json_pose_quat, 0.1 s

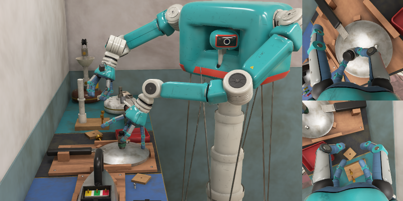R 479 -298 194, 45 -2 -89, -11 -99 -3, 52, tips 0 -33 123, 32 0 123, 0 32 123, -32 0 123. L 516 -97 86, 41 -34 -85, -61 -79 2, 22, tips 0 16 123, 83 0 118, 0 -19 123, -84 0 118. Base. Camera 1342 927 617, -66 -70 -29, -73 69 0
{"right": {"position": [0.479, -0.298, 0.194], "rotation": [0.002, -0.971, 0.059, -0.232], "gripper": 0.052, "thumb": [0.000, -0.033, 0.123], "index": [0.032, 0.000, 0.123], "middle": [0.000, 0.032, 0.123], "ring": [-0.032, 0.000, 0.123]}, "left": {"position": [0.516, -0.097, 0.086], "rotation": [0.099, 0.911, -0.308, 0.257], "gripper": 0.022, "thumb": [0.000, 0.016, 0.123], "index": [0.083, 0.000, 0.118], "middle": [0.000, -0.019, 0.123], "ring": [-0.084, 0.000, 0.118]}, "base": [0.000, 0.000, 0.000]}

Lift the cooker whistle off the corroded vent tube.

{"right": {"gripper": 0.053, "index": [0.033, 0.000, 0.123], "middle": [0.000, 0.033, 0.123], "ring": [-0.033, 0.000, 0.123]}, "left": {"position": [0.517, -0.098, 0.085], "rotation": [0.100, 0.910, -0.309, 0.258], "gripper": 0.007, "thumb": [0.000, 0.002, 0.115], "index": [0.080, 0.000, 0.120], "middle": [0.000, 0.000, 0.113], "ring": [-0.081, 0.000, 0.119]}}
